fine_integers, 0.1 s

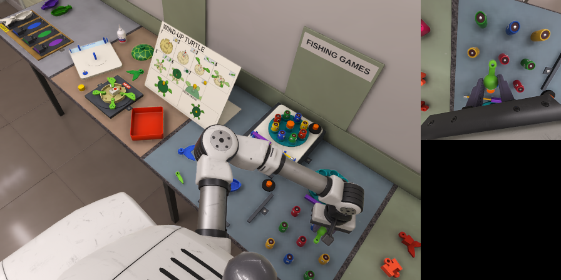R 680 -32 90, 0 1 -100, -50 86 0, 29. Base. Camera 181 -42 1036, 41 42 -81, 73 -68 1
67966,-3245,9042,-8192,30290,93,2919,0,0,0

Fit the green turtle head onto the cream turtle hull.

69661,-1623,10811,-6778,30633,69,2039,-11,-17,0
